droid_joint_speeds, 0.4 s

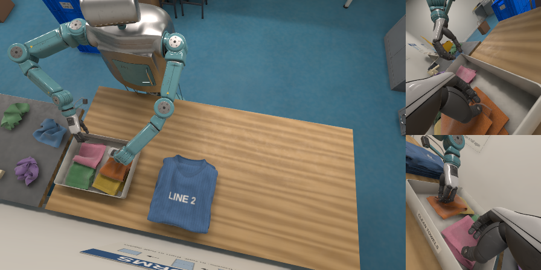R joints 90 61 -102 120 37 -42 65, 507 -191 891, 11 15 -98, 93 33 15, 29, tips 15 25 124, 21 69 125, 4 69 125. L joints 78 5 -76 39 105 -68 -77, 576 6 832, 2 -2 -100, 17 99 -1, 3, tips 17 -39 122, 22 -57 124, 4 -59 124. Torso joints 278. Base. Camera 803 521 1982, -36 -8 -93, -20 98 -1

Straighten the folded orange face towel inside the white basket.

[0.00, 0.00, 0.00, 0.00, 0.00, 0.00, 0.00, 0.69, 0.000, 0.000, 0.000, 0.000, 0.000, 0.000, 0.000, 0.000, 0.000, -0.05, -0.03, 0.01, -0.07, 0.00, -0.03, -0.12, 1.00, 0.000, 0.000, 0.000, 0.000, 0.000, 0.000, 0.000, 0.000, 0.000, 0.000, 0.000, 0.000, 0.000]
